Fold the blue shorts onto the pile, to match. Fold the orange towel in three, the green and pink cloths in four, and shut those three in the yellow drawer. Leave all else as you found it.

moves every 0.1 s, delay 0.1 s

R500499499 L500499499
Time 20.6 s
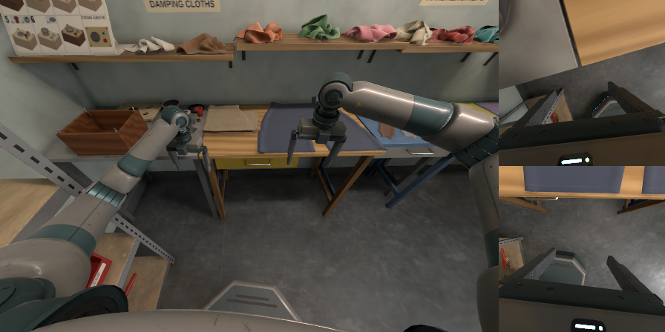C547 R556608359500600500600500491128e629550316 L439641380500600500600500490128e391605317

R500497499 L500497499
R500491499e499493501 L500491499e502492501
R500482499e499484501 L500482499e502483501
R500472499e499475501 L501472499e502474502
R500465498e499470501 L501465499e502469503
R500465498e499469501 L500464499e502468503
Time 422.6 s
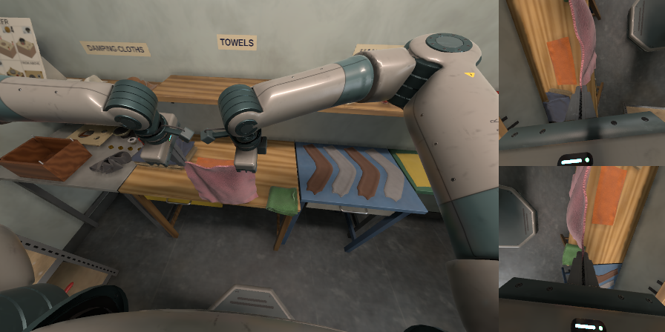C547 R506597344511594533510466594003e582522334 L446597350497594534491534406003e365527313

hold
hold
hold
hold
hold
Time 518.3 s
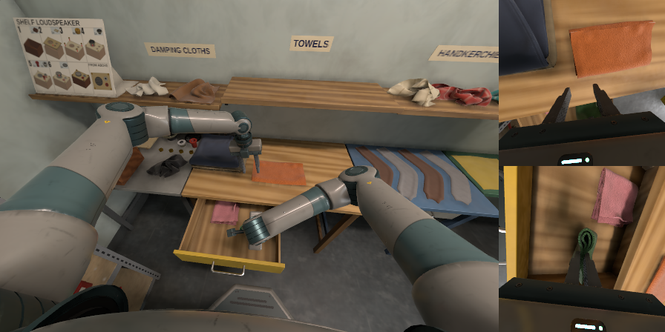C547 R508685326502594535504465593009e585596325 L505647382516599498598484490056e419558347

R496513481493500501500
R497513482493500501500
R498513483493500501500
R498513484494500500500
R499513485495500500500
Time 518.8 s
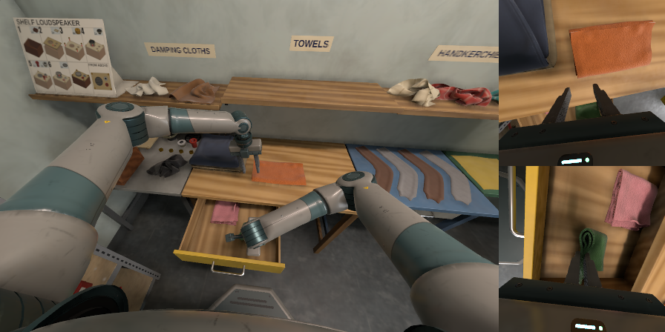C547 R507690319501596527504473596009e584600323 L505647382516599498598484490056e419558347

R499513486496500500500
R499513487496500500500
R499513488496500501500
R499513490496500501500
R500509493
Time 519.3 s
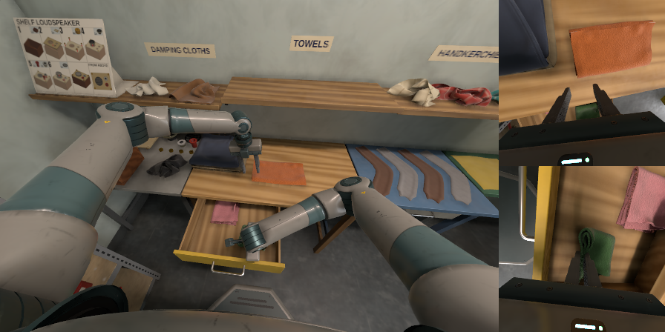C547 R506696314501598522505478597009e583603320 L505647382516599498598484490056e420558347

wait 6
R501500498
hold
hold
R501500499
hold
R501501501
R501503504e498496502
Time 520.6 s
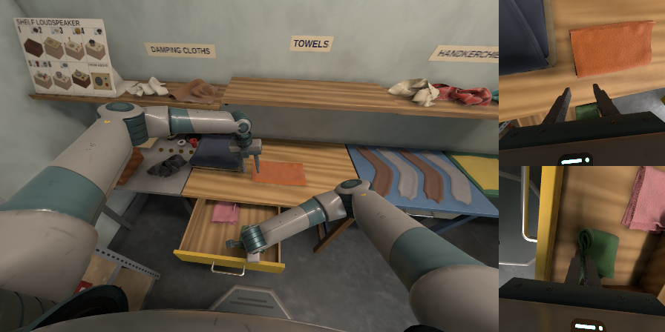C547 R507698313500598521505479598009e584605319 L505647382516599498598484490056e420558347

R501503506
R501503508
R501502510
R502502513500500500500
R502501515
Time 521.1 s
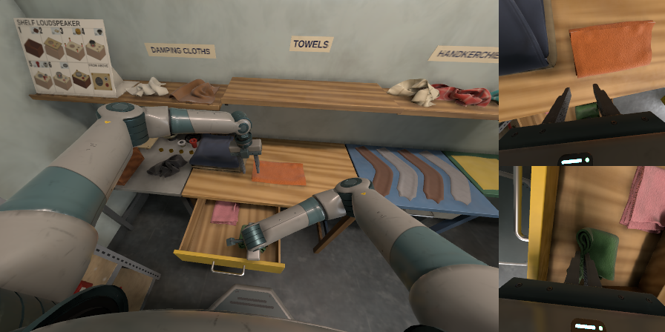C547 R507699315501598521505479598009e584604320 L505647382516599498598484490056e420558347

R503501517501499500500
R503501518
R503500520501499500500
R503500520501499500500
R503500521
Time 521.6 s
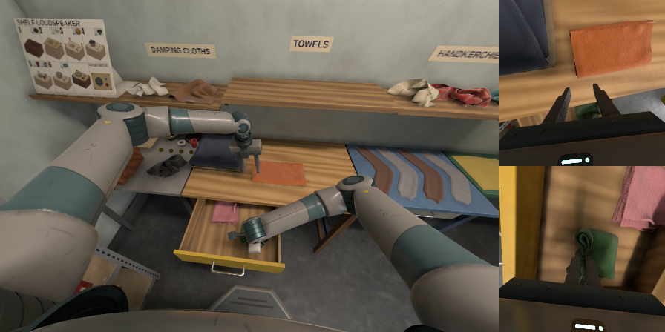C547 R508700322501598522504478598009e585602321 L505647382516599498598484490056e420558347

R504500521501500500500
R503500521502500500500
R503500520502499500500
R503500520503499500500e499494504
R503499519503499500500e499494504
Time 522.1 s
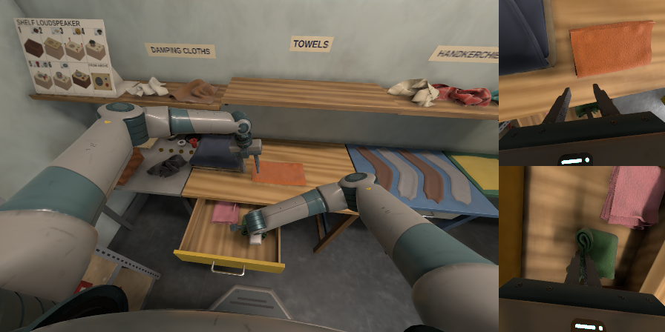C547 R509700331500597524503476597009e586600322 L505647382516599498598484490056e420558347

R503499519504499500500e499495503
R503500519504499500500e499496502
R503500519504499500500
R503500519504499500500
R503500519504499500500
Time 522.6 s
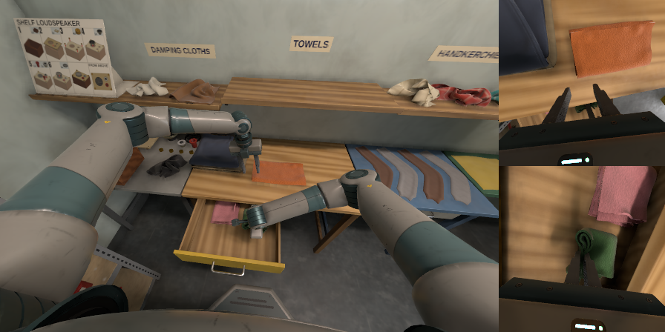C547 R510700338500596528502472596009e586598323 L505647382516599498598484490056e420558347

R502499519504499500500
R502499519504500500500
R502499514
hold
hold
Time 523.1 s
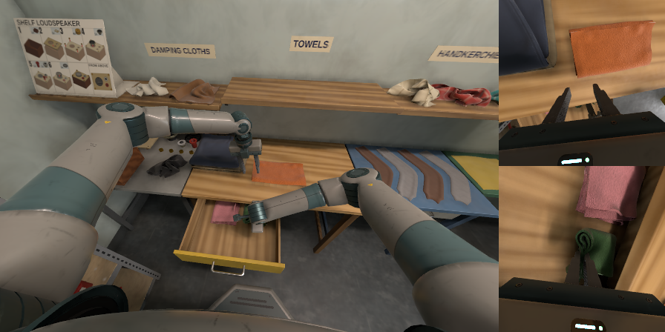C547 R511700346500595533502467595009e586597324 L505647382516599498598484490056e420558347

hold
hold
R500497497502499499515
R500494494502499499524
R499493492
R499494491500500500509
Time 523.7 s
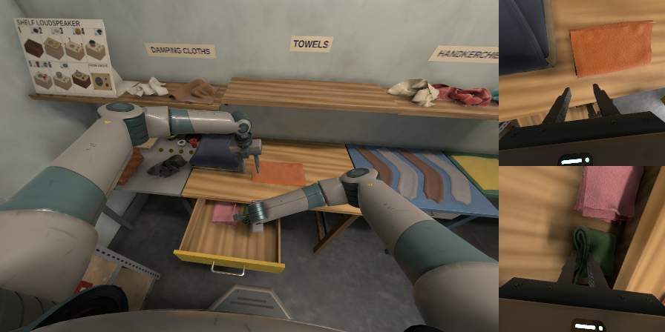C547 R511699346500594534501466594033e586597324 L505647382516599498598484490056e419558347

R499495492
R499496492
R499496491
R500496489
R499496487
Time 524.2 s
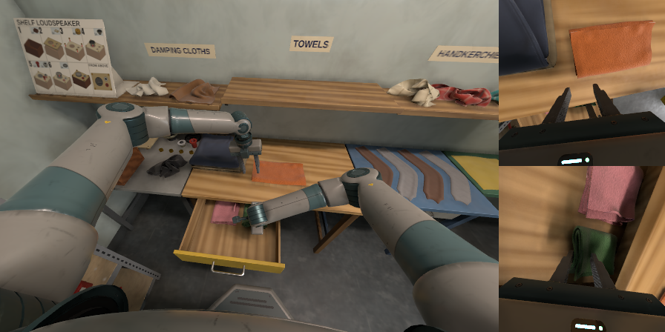C547 R510697343500594534501466594042e586597323 L505647382516599498598484490056e419558347

R499495485501500500504
R499495485e499500501
R500493485
R501486486500502500500
R502477487500505500504
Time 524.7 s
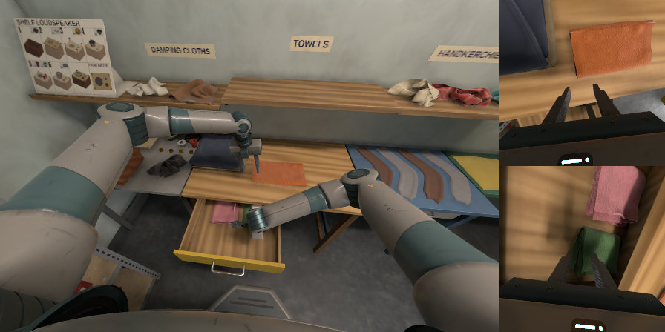C547 R510695337500594535501465594046e586597324 L505647382516599498598484490056e419558347

R504465489500507500500
R505459489500507500500
R504466492
R502480495500503500500
hold
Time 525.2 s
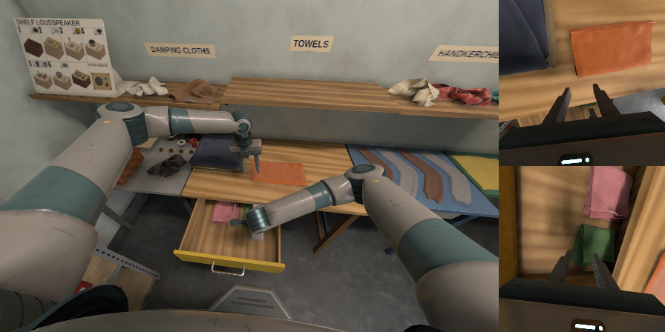C547 R511683333503594535508465593050e589593325 L505647382516599498598484490056e419558347

R500497499
hold
hold
hold
R508511507498500500500
R515522515495500500500e512498497
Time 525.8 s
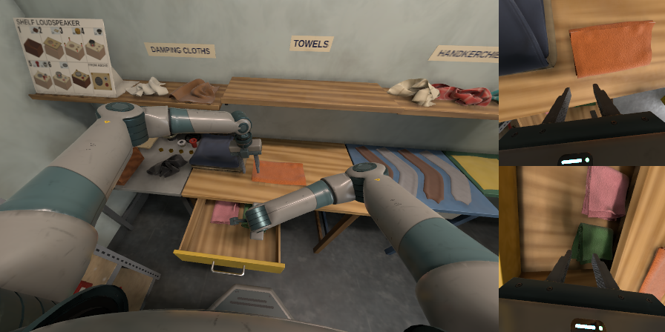C547 R511681333503594534509466593050e588592325 L505647382516599498598484490056e419558347

R520530520494500500500e516500495
R519531520493500501500e514500495
R515528515493500501500e510502496
R511525511493500501500
R507521506495500501500
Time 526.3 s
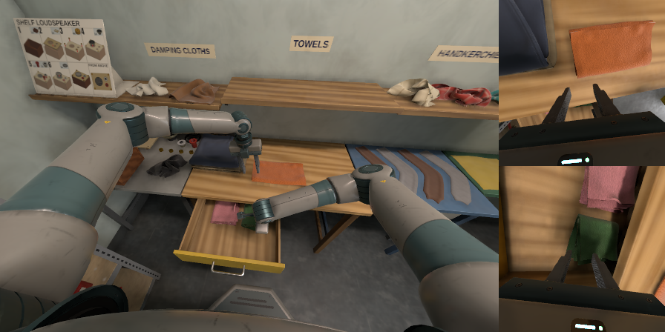C547 R517692340503596527509473596050e593593323 L505647382516599498598484490056e419558347

R504518503
R501515500498500501500
R500512499
R500509499499500500500
R500507499
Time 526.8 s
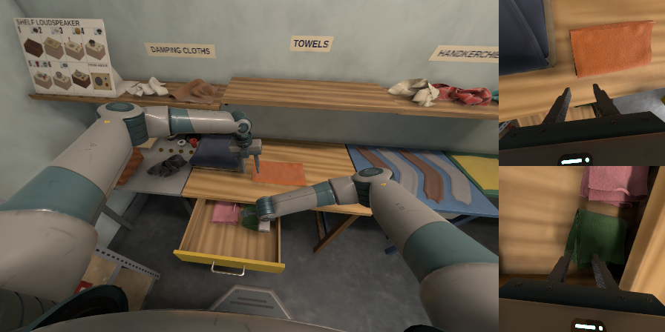C547 R519700341502598522510478597050e593596322 L505647382516599498598484490056e419558347

R500505499
R500504499
hold
hold
hold
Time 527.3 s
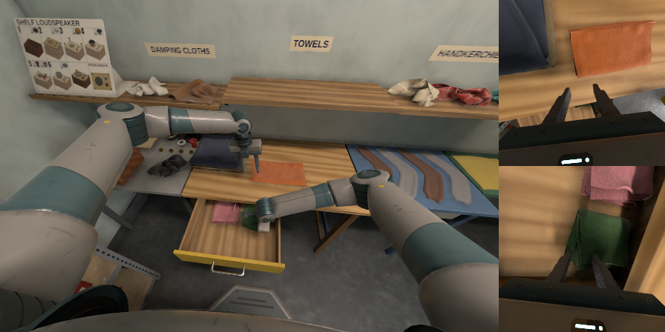C547 R519702342502598521509479597050e593597322 L505647382516599498598484490056e419558347

R500501499
R500502498501500500500
R500502497502500500500
R500501497503500500495
R500501496503500500500
R500501495504500500494
R500501495504500500500
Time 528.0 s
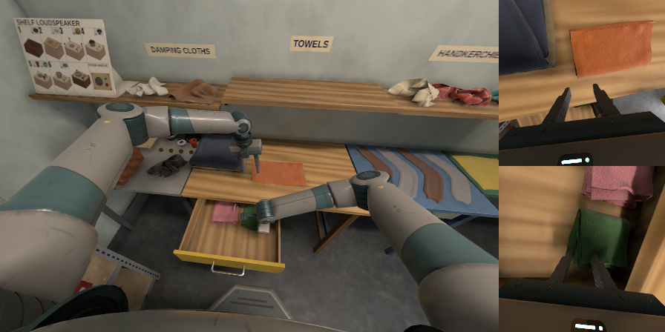C547 R519702341502597524509476597042e593598321 L505647382516599498598484490056e419558347

R500501495504500499496
R500501494504500499500
R500501494505500499497
R500501494506500500500
R500501495506500500496
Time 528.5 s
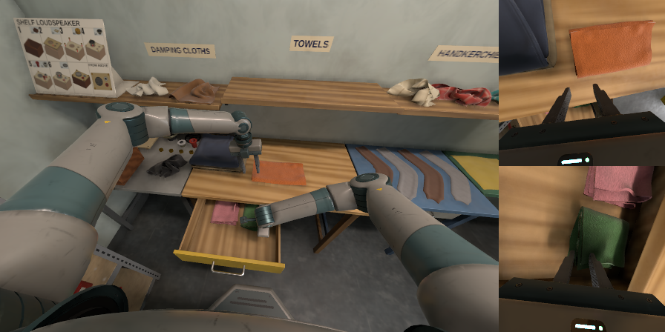C547 R519702340503596529509471595035e593599320 L505647382516599498598484490056e419558347

R500502495506500499500
R500501496506500499500
hold
R500502497502500500497
hold
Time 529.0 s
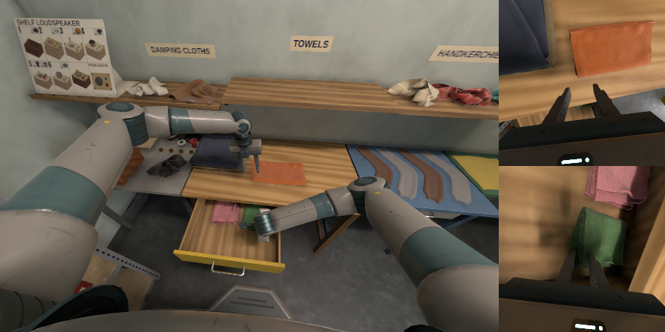C547 R518701339503593537509463592031e592602319 L505647382516599498598484490056e419558347

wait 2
R501500498
R501498498
R501495498
R501490498500500500506e500493504
R500485498e501489506
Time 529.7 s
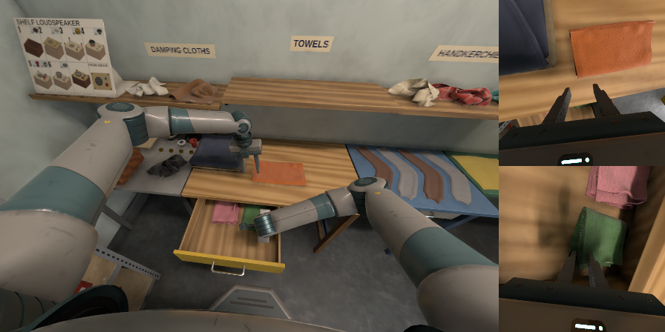C547 R519700338503593537509463592028e593601319 L505647382516599498598484490056e419558347

R500481496499500500511
R499476492498500500500
R499471489498501500506
R499465486498500500500
R499464484498500500500
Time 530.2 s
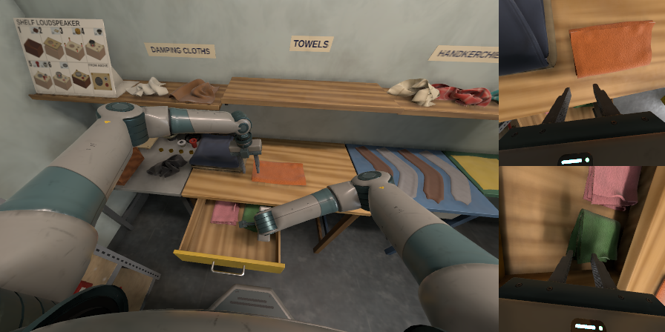C547 R518693336503593536509464593045e594597321 L505647382516599498598484490056e419558347

R499472488
R499484492
hold
hold
hold
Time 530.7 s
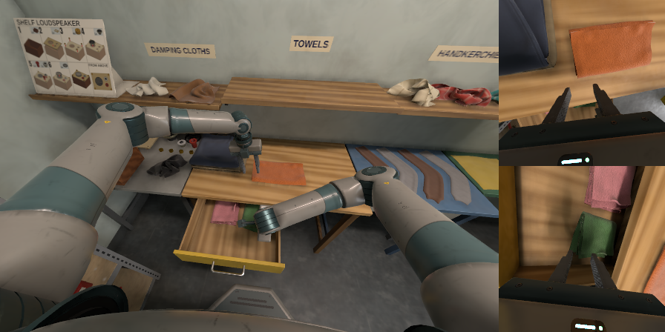C547 R518684333503594534509466593045e595594323 L505647382516599498598484490056e419558347

R502481500498505502504
R504463500496510503507e511479506
R507450502495513505500e516471507
R509448503494514505504
R511454504494515505500
R512460505494516505500
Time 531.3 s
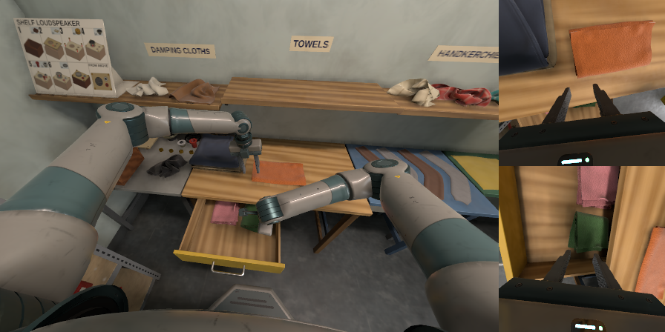C547 R520672333503595530521470593056e599586324 L505647382516599498598484490056e419558347

R515468506495517505500
R517474508495518505500
R521478512495519506500
R524481515495519506500 L501499500
R528483518495520506500
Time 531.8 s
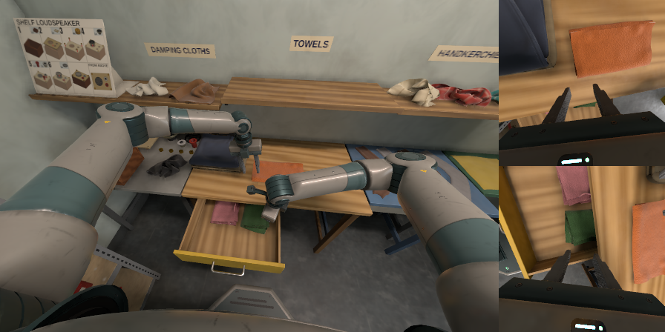C547 R526659336502598522544480587056e608580323 L505647382516599498598484490056e419558347

R530484521496520506500 L501500501
R533485524496520506500 L501500501
R534486526496520506500 L501500501
R535488527495520506500 L501500501
R535490528495520507500e526489484 L501501502
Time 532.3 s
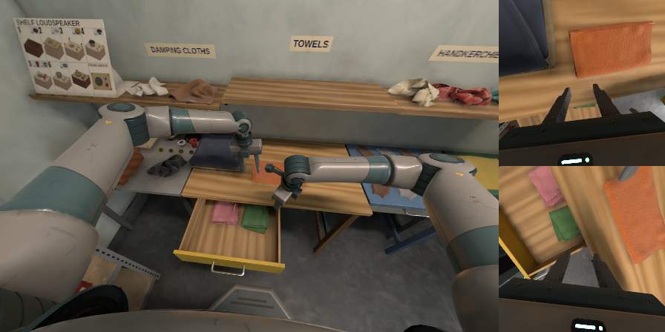C547 R537653345498599515568490573056e621576317 L505647382516599498598484490056e420559347

R534491528496520507500 L501501502
R533492529496520506500 L502501502
R530494528496520506500 L502501502
R528496527496519506500 L502501502
R525498526496519505500 L502502503
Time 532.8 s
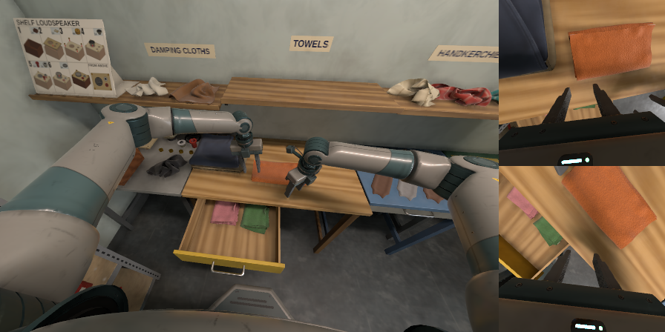C547 R552649358492599509587502549056e631572310 L506648384516599498598484490056e421559347

R523499526496519504500 L502502503
R521501527496519504500 L503504504
R520503527495519503500 L503506504
R519505527496518503500 L504509505
R518507527496518503500 L504510505
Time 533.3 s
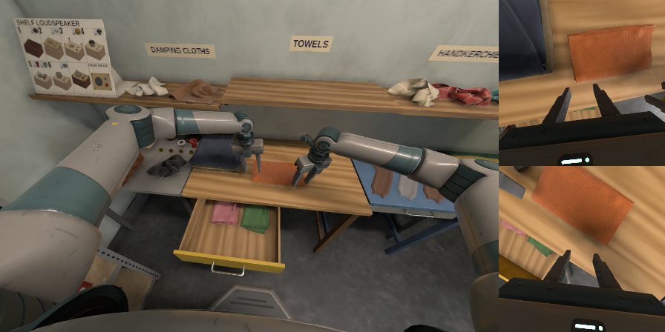C547 R560650367489599506596510527056e632573309 L507649385516599498598484490056e423560347

R517509527496518503500 L505512506
R517511528496519503500 L506512506
R516513528496519503500e487506509 L506513507
R514514526496518503500 L506513507
R509509519497513502500
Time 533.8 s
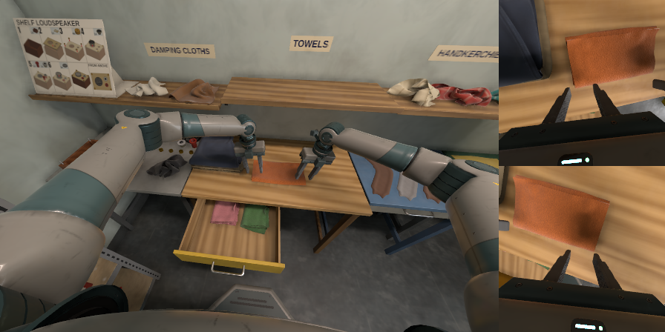C547 R567654379485599502599515502056e629575310 L509654388516599498598484490056e427564347

R505505511 L502505502
hold
R500499500
hold
hold
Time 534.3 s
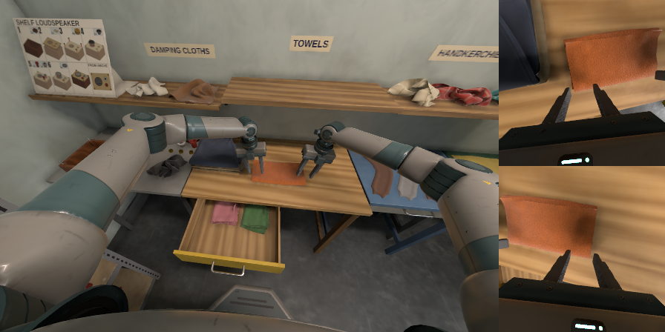C547 R570657384483599501598517490056e627576312 L510657389516599498598484490056e429566348

hold
hold
R498498499
hold
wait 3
R500510503 L499510504
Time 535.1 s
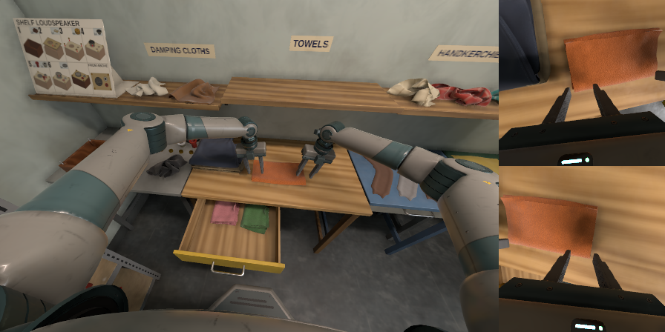C547 R570657384484599501598516490056e627576312 L510657389516599498598484490056e429566347

R500521506 L499521508
R500529508 L499529509
R500528507 L499529508
R500523504 L499523504e512515498
R499517501501500500500 L499518501e509511498
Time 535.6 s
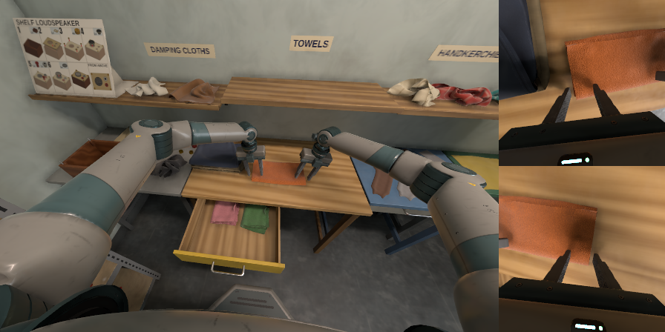C547 R570666386483599501598517490056e623581313 L510666392516599498598484490056e433572346

R500513499 L499512499e508509499
R499509499 L499509499e506507499
L500505499500500499500
R498502499500500501496 L501502499500500498496
R498500499500500502500 L501500499500500497500
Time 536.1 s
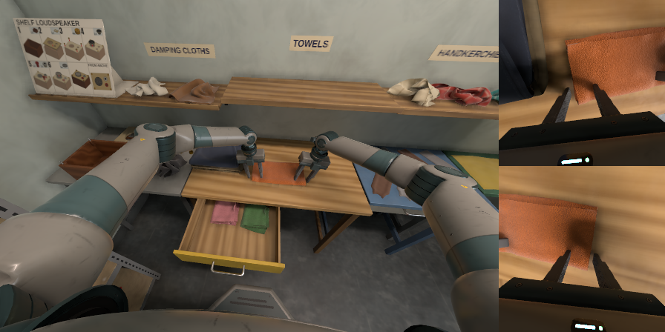C547 R570670387483599502598517490056e622583313 L510670393517599498598483490053e434574346

R497500499500500503496 L502500499500499497496
R497500499501500503500 L503500499
R496500499501500503496 L503500498500500498496
R495499500 L504500498500500497500
R496499500500500502496 L503500498500500497496
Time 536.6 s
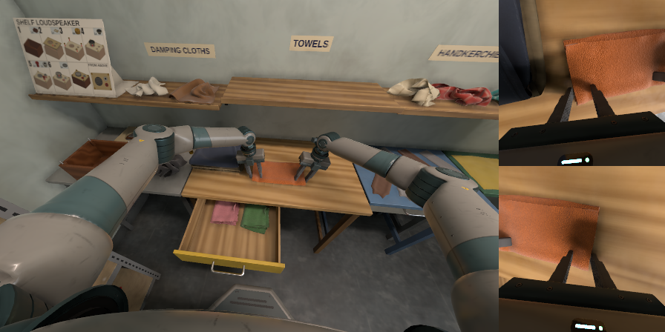C547 R569670387479598502597521490044e623583312 L511670393520598498597480490044e433574346

R495499500500500503500 L503500498499500496500
R496499499500500504496 L502499499499500496496
R496499499501500504500 L503500499499500496500
R497499499501500504496 L502499499500500496497
R497499499501500504500 L503500499500500496500
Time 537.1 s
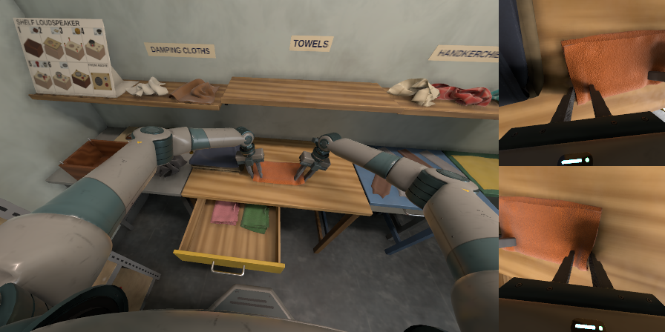C547 R567670387475597503596525491032e623584312 L513670392525597497596475491034e431576346

R497500500500500504497 L503499499500500495496
R496500500500500504500 L503499499500500495500
R496499500500500504496 L503499499500500496496
R495498499 L503499499500500497500
R496498499 L503498499
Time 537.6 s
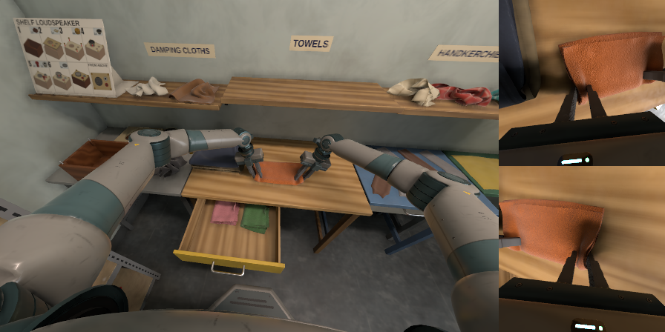C547 R566669387469595503595531491026e624586310 L514670392531595497595469491026e429578345

hold
R497499499 L501498499
R498499499501500500490 L500499499500500500490
R498499499501500500490 L500499499500500500490
R500499499500500500492 L499499499500500500492
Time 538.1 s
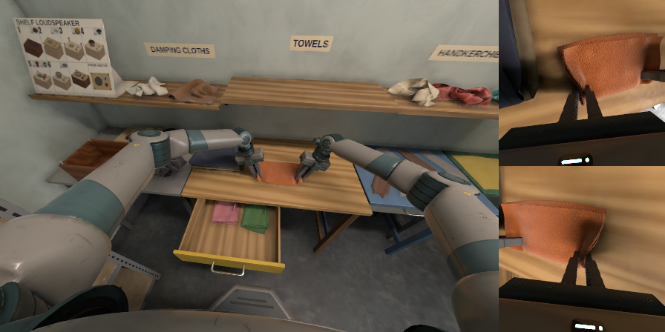C547 R565669387469595503594532491016e624586310 L515669392532595497594468491017e429578345

R499499499500500500492 L500500499500500500492
R500500499500500500494 L499500499500500500495
R499501499500500500494 L499501499500500500495
R500501499500500500495
R500501498500500500495
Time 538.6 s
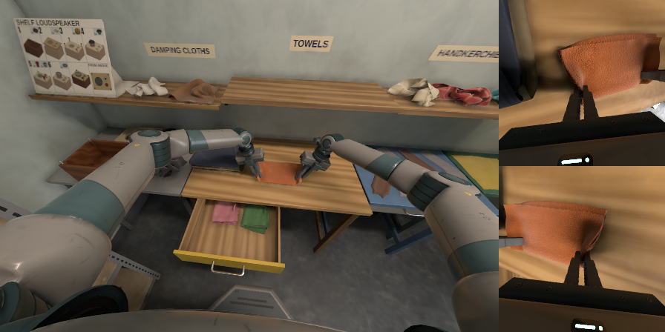C547 R565669388468595504594532491010e624586310 L515669392532595497594468490008e429578345

R500501498500500500495
hold
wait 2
R500497498499500499500e497496504 L498496499
R500493498e498493504 L498491498500500501500
R500488498 L499486498
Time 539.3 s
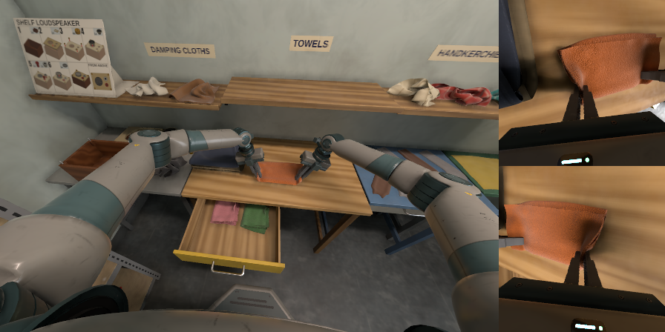C547 R565668387468595503594532491010e624586310 L515669392532595497594468490008e429578345

R500485497 L499484498
R500482497500500499500 L499482497500500501500
R499480497 L499481496
R499479496500500499500 L499479496500500501500
R498478494500500498500 L499478494500500502500
